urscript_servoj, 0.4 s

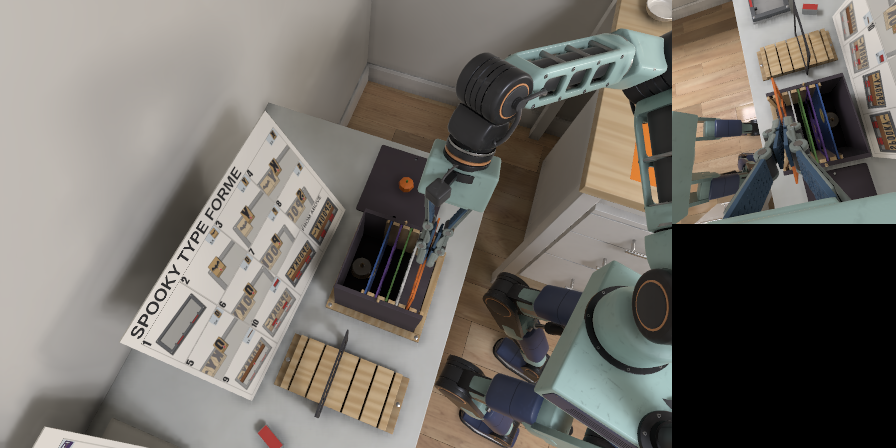R joints 60 77 116 117 131 -86 -39, 376 119 201, -11 43 -90, 97 24 0, 2. Torso joints 253. Base. Camera 343 408 892, 24 -32 -91, -82 -58 -1
servoj([1.0463, 1.3485, 2.0201, 2.0429, 2.2851, -1.4951, -0.6752])
rq_move(252)
set_torso([0.253])
set_base([0.000, 0.000, 0.0000])

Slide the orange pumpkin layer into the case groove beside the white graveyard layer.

servoj([1.0827, 1.4436, 1.8943, 2.1326, 2.1742, -1.4017, -0.7092])
rq_move(255)
